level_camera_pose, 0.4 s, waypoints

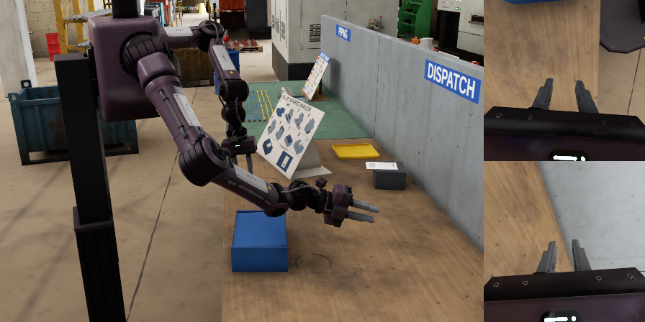R 336 615 1251, 96 27 -7, 25 -95 -19, 24. L -14 609 1586, 13 99 0, -97 13 18, 36. Base. Camera 759, -1 34 94, 100 4 0
R584654563596527493525405481024 L496652646513599500403513518036 B500500500

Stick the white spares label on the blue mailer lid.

R584654563596527493525405482024 L497652647513599500403513518036 B575580634
